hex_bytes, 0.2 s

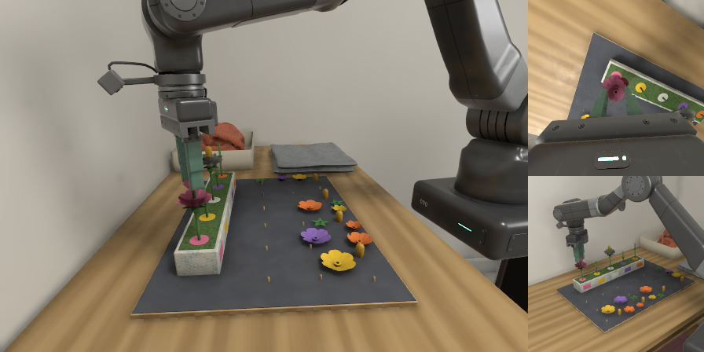R -117 142 415, 0 100 0, -52 0 85, 30. Camera 309, -1 33 95, 100 3 0

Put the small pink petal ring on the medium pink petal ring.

7FE80683F800800800BBB
